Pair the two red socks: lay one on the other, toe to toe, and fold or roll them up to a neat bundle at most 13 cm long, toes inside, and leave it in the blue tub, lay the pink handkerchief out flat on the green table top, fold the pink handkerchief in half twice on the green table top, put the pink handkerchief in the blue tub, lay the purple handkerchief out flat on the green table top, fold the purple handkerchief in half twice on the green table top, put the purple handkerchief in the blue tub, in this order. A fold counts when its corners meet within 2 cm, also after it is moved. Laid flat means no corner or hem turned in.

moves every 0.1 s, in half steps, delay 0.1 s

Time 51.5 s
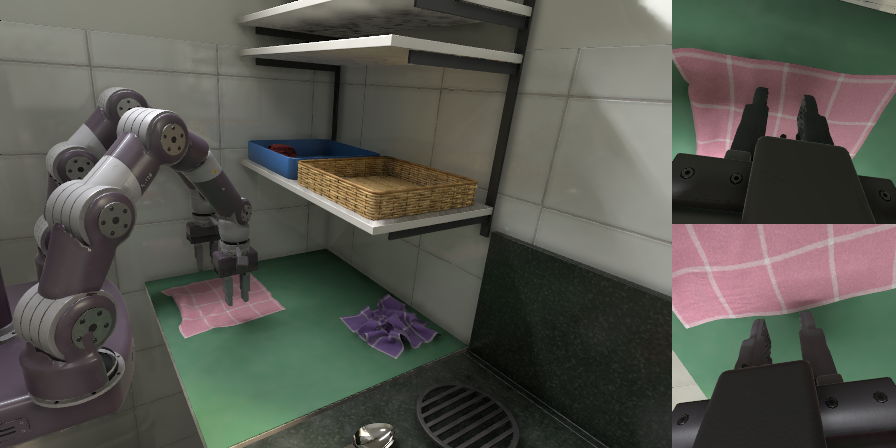C519 R446628466500600500583500556030e426523420 L415627514500600500583500556030e382518483

R529510525503500495490 L532508521503500497489
R559520550506500491480 L566520545506500491479
R575526560507500489500 L584526558507500489500
R575526560507500487491 L584526558509500488492
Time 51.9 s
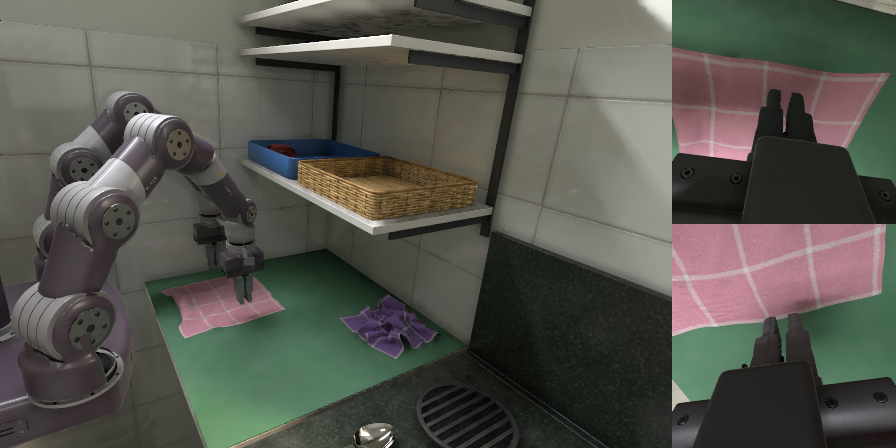C519 R454631473504600503583496556009e430529426 L424630520504600502583496556008e389523488

R566524554509500488500 L575524549509500488500
R556526545508500490500 L561526540508500490500
R535528526 L538528525506500493500
R514530509503500497500 L516530510
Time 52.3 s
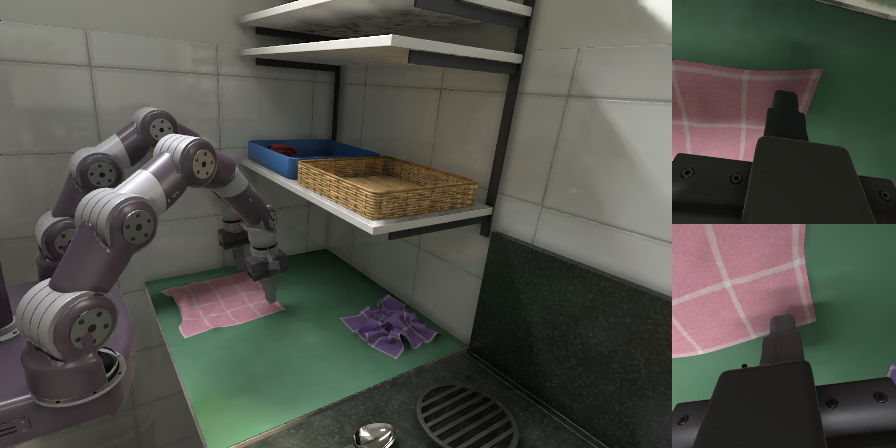C519 R467637484510599507582487555000e436538432 L439636530510599507582488556000e396531494

R502524500 L502522500
R498514498 L498514498
R498510498 L498510498
R502510498 L502510498500500498500
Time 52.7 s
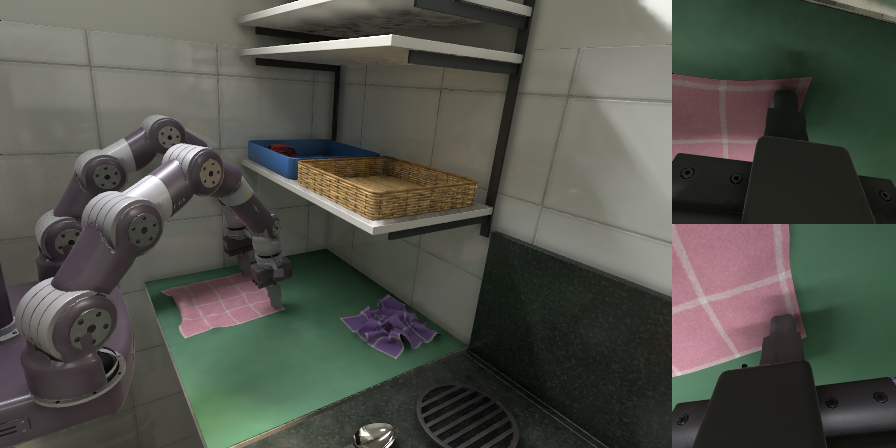C519 R468642485511599508582486555000e436540434 L440640531511599508582486556000e397533495

R515508505503500497500 L513512505501500496500
R530508513504500493500 L526512514504500493500
R541508517507500489500 L538512521507500489500
R545508518507500489500 L542512522509500488500
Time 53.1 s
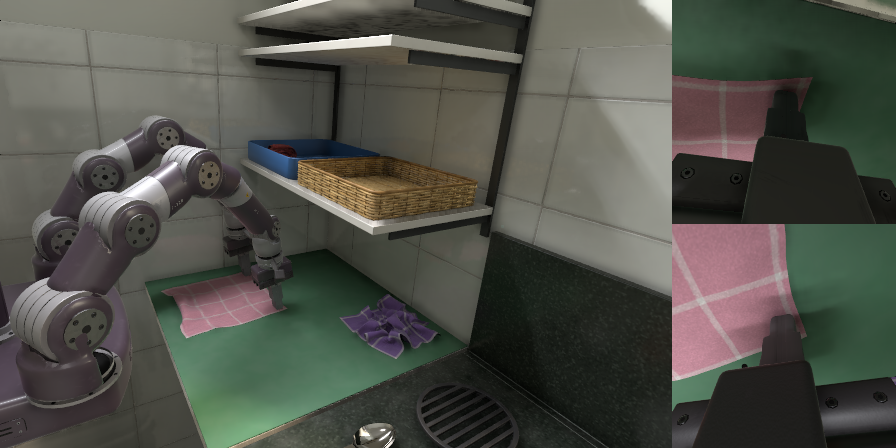C519 R471642486515598510582482555000e438542434 L442640532514598510581483555000e398535496

R545508520507500489500 L542512522509500488500
R545508520507500489500 L544512524507500487500
R545508520508500490500 L544512524507500487500
R541504517507500489500 L540508521507500489500
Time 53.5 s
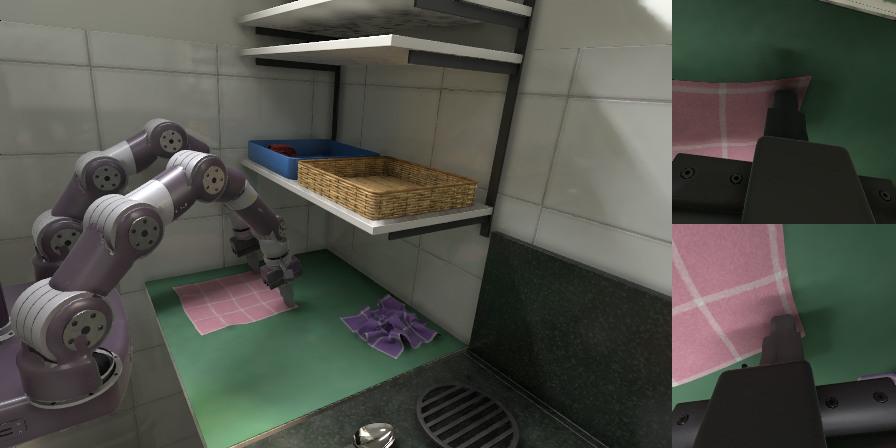C519 R479642490522596515580474554000e440544435 L449640536522597514580474554000e400536496

R528488510504500493500 L528492514
R510470502500500498510 L509474504503502497510
R478458481496500507500 L476462480497502505500
R444458457491500514510 L442458456491500514519
